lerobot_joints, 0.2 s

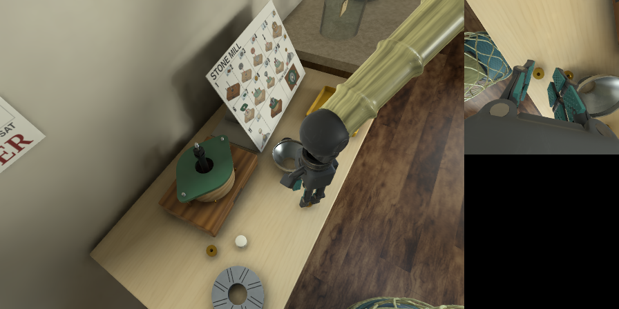R joints 133 35 43 124 -68 -56 17, 598 -122 70, 0 3 -100, 77 -64 -2, 37. Torso joints 576. Camera 526 183 675, 41 -41 -82, -80 -58 -12
{"j1.pos": 133.0, "j2.pos": 35.1, "j3.pos": 43.3, "j4.pos": 123.8, "j5.pos": -67.6, "j6.pos": -56.4, "j7.pos": 17.4, "grip.pos": 33, "t1.pos": 576.1}

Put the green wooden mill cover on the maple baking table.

{"j1.pos": 135.6, "j2.pos": 35.3, "j3.pos": 43.2, "j4.pos": 120.9, "j5.pos": -60.8, "j6.pos": -54.5, "j7.pos": 32.0, "grip.pos": 49, "t1.pos": 576.3}
